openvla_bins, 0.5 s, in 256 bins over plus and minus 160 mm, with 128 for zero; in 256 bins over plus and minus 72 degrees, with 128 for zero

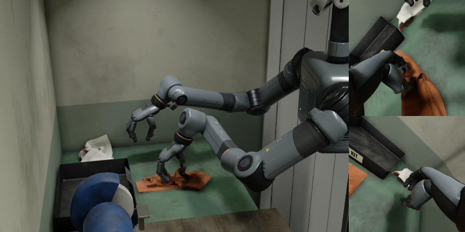R -124 80 1852, -7 93 36, -98 0 -20, 32, tips 16 22 123, 26 71 124, 6 71 125, -15 72 121. L 1 206 1742, 23 90 36, 97 -22 -7, 36, tips 17 -21 124, 26 -73 125, 6 -73 125, -15 -72 121. Base. Camera 1732, -2 -93 -38

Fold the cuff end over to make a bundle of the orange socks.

128 128 128 128 128 128 86 128 128 128 128 128 128 128 128 128 128 128 128 131 112 120 128 128 128 93 128 128 128 128 128 128 128 128 128 128 128 128 128 128 128
